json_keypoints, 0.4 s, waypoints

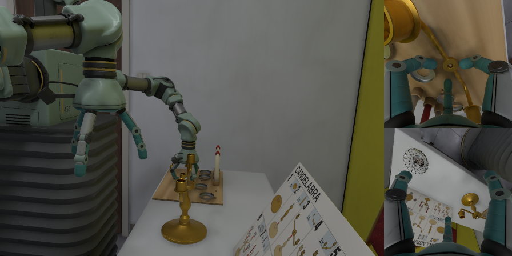R 329 -328 309, 0 0 -100, 0 100 0, 142, tips 0 -82 147, 71 41 147, -71 41 147. L 431 315 26, 0 0 -100, -100 0 0, 47, tips 0 32 133, 27 -15 132, -27 -16 132. Base. Camera 551 -845 464, -9 98 -17, 99 10 4
{"right": {"points": [329.1, -328.4, 428.9, 328.7, -409.5, 308.9, 328.8, -247.4, 308.9], "thumb": [0.0, -81.8, 146.7], "index": [70.7, 40.8, 146.7], "middle": [-70.7, 40.8, 146.7]}, "left": {"points": [431.7, 314.8, 146.1, 397.6, 314.9, 26.3, 464.7, 314.6, 26.0], "thumb": [0.0, 32.0, 132.9], "index": [27.4, -15.4, 132.4], "middle": [-27.0, -15.7, 132.0]}, "base": [0.0, 0.0, 0.000]}

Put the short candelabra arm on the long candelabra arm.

{"right": {"points": [329.1, -328.8, 428.8, 328.9, -409.9, 308.8, 329.0, -247.8, 308.7]}, "left": {"points": [431.5, 314.9, 130.1, 397.2, 314.9, 10.2, 465.1, 314.6, 10.0], "thumb": [0.0, 32.4, 133.6], "index": [28.1, -15.9, 132.6], "middle": [-27.4, -16.1, 131.9]}, "base": [0.3, -0.1, 0.000]}
